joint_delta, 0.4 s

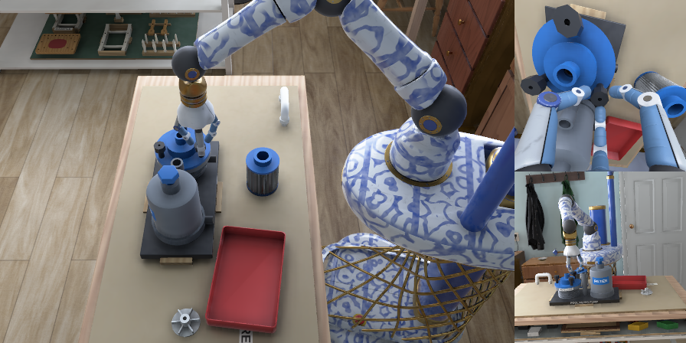R joints 19 48 40 84 -33 60 -146, 594 57 961, 0 0 -100, -99 10 -1, 32, tips 0 -24 146, 20 12 146, -21 12 146. Torso joints 581. Base. Camera 268 817 1874, 14 -60 -78, -97 -23 0

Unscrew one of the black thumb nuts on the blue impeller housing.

R433469387496597476944501t500500500i500500500m500500500 B500500500
